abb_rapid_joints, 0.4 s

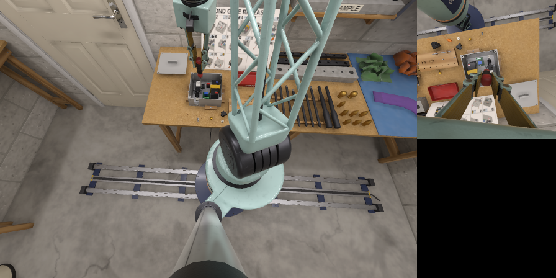R joints 26 17 138 0 25 40, 453 -205 1047, 0 0 -100, 91 42 0, 28. Torso joints 154. Base. Head -45 69. Camera 19 170 1557, 26 -26 -93, -71 -71 0
MoveAbsJ [25.8,16.7,138.1,-0.4,25.3,40.0], vmax, fine, tool0;
g_MoveTo 28.4;
Set_torso [153.8];
Set_base [0.0,0.0,0.0];
Set_head [-45.1,68.7];

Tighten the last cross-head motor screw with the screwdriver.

MoveAbsJ [25.8,16.9,138.2,-0.4,25.1,77.6], vmax, fine, tool0;
g_MoveTo 0.0;
Set_base [-0.1,0.0,0.0];
